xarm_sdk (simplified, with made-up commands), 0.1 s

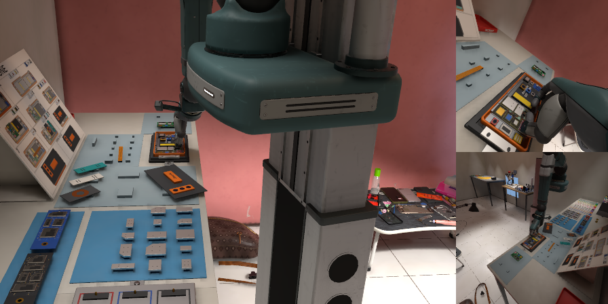R 68 -483 25, 14 -8 -99, -21 -98 5, 6, tips 18 32 107, 18 62 108, 6 43 74. Base. Camera 355 767 527, -31 -87 -38, -95 32 3
arm.set_servo_cartesian([68.4, -482.5, 24.8, 177.4, -8.6, -11.9])
arm.set_gripper_position(56)
arm.move_thumb(17.8, 31.6, 106.8)
arm.move_index(17.9, 62.4, 108.0)
arm.move_middle(6.5, 43.3, 74.0)
base.move(0.0, 0.0, 0.0)

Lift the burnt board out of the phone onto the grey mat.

arm.set_servo_cartesian([68.8, -482.3, 17.2, 177.4, -8.6, -11.9])
arm.set_gripper_position(24)
arm.move_thumb(17.8, 35.1, 105.3)
arm.move_index(17.9, 59.4, 106.5)
arm.move_middle(6.5, 43.4, 73.1)
base.move(0.1, 0.0, 0.0)
